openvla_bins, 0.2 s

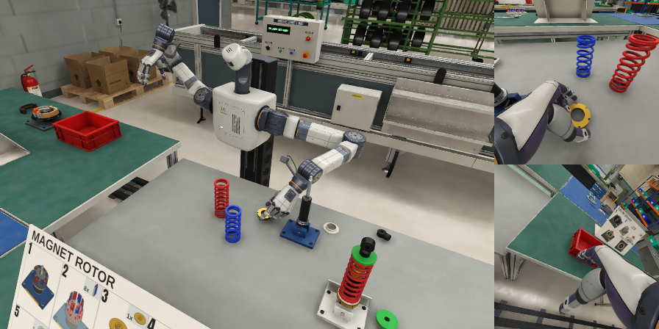R -445 -406 1441, -4 84 54, -60 41 -68, 96, tips 15 -12 123, 21 106 124, 4 106 125, -13 107 122, -28 104 102. L 68 174 1131, -59 54 60, 34 -51 79, 46, tips 15 -5 125, 15 -88 126, 6 -43 75, -10 -40 67, -21 -39 60. Base. Camera 783, 4 -84 -55

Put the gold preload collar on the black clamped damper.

128 128 128 128 128 128 255 128 128 128 128 128 128 128 128 128 128 128 128 128 128 128 127 131 130 128 128 128 122 128 128 128 128 128 128 128 128 128 128 128 128 128 128 128 128 128 128
